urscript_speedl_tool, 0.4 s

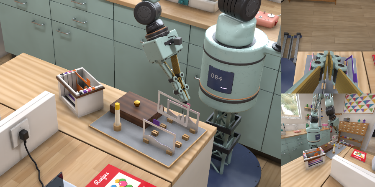R 180 998 1441, 41 83 -36, -66 0 -75, 0. Base. Camera 1210, 1 57 82, 100 -2 0

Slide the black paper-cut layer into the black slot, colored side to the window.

speedl(in_tool([-0.061, 0.033, -0.124, -0.24, -0.15, 0.62]), a=5)
rq_move(255)
set_base([0.000, 0.000, 0.000])
